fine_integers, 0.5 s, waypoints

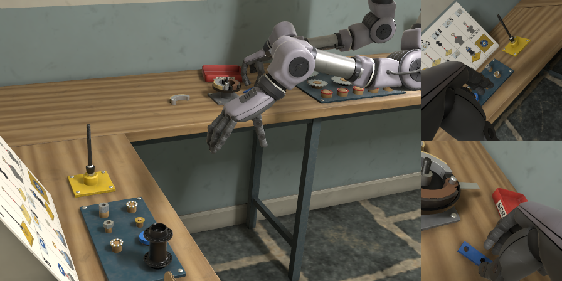R 389 -382 809, 0 0 -100, 75 -66 0, 19, tips 15 29 125, 22 64 125, 5 64 126, -12 42 57, -28 40 51. L 593 425 960, 0 0 -100, -100 0 0, 96, tips 15 12 123, 26 -105 124, 5 -106 125, -16 -106 122, -40 -102 103. Base. Camera 836 1590 1524, -14 -89 -43, -99 13 5
38859,-38208,80925,28647,12857,-21,1937,1491,2943,12461,2196,6388,12550,500,6371,12569,-1169,4215,5653,-2763,3966,5115,59257,42473,95972,-22215,22211,-11,9600,1501,1199,12308,2592,-10543,12443,500,-10620,12530,-1612,-10633,12168,-3972,-10203,10318,0,0,0

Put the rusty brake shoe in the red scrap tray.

43000,-35929,89466,29855,8910,-78,2535,1497,2666,12448,2181,6731,12546,500,6704,12562,-1154,4036,6539,-2708,3740,5930,59260,42463,95975,-22215,22209,-13,9600,1501,1198,12309,2592,-10543,12444,500,-10620,12530,-1612,-10633,12168,-3973,-10203,10318,-27,-26,2
